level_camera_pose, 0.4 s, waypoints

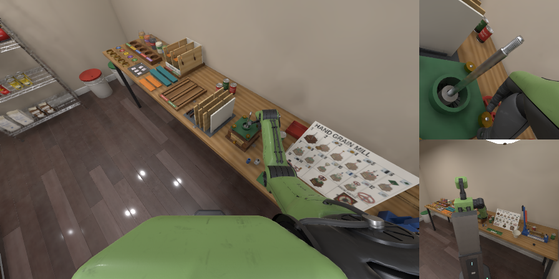R 297 672 524, 21 98 -1, 4 0 100, 18, tips 15 24 124, 15 70 126, 6 43 75, -10 40 66. Base. Head 0 58. Camera 803, 0 85 53, 100 0 0
R574668381521598499504500600018t500500500i500500500m500500500r500500500 B500500500 E500500

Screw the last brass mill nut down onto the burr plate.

R574668381537593507481500598018
